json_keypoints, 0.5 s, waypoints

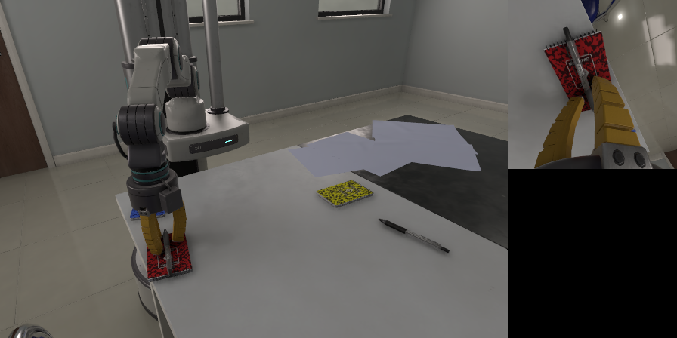R 578 -252 764, 0 0 -100, -23 -97 0, 31. Camera 1113 -353 1173, -77 45 -44, 52 85 -3
{"arm": {"points": [578.9, -251.9, 883.9, 584.3, -227.1, 764.0, 572.5, -276.3, 763.9]}}

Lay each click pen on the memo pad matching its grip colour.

{"arm": {"points": [582.0, -241.6, 905.7, 593.0, -208.2, 785.7, 574.6, -276.6, 785.9]}}
